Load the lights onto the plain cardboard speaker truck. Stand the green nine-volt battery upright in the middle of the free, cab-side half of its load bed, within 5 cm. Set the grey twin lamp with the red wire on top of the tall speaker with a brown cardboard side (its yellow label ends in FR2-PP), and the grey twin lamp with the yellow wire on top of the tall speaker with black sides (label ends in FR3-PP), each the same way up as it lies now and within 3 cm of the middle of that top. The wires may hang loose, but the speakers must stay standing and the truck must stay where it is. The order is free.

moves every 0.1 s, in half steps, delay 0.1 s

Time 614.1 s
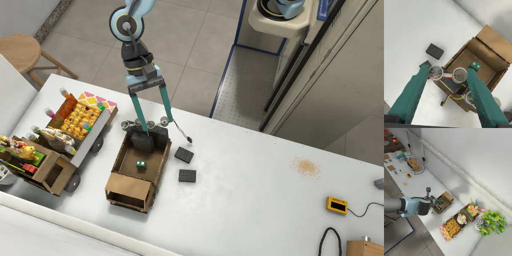C566 R479658320522579443408497460058e514557412

R496512500e494506496
Re500502500
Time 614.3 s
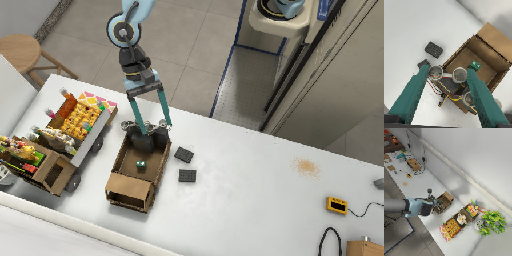C566 R478660320522579444408497460058e513557411

hold
hold
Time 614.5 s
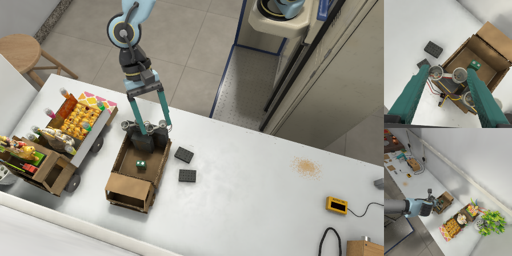C566 R478659320522579443408497460058e513558411

hold
R502498500
